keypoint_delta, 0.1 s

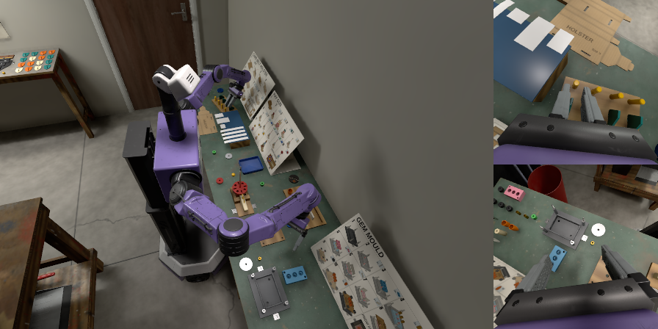R 189 966 406, -33 83 -45, -80 0 60, 94. L -81 1102 1413, -48 79 -39, -63 0 78, 24. Base. Camera 1171, 3 78 63, 100 -4 0

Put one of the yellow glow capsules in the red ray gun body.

R500500500 L491513492 B500500500
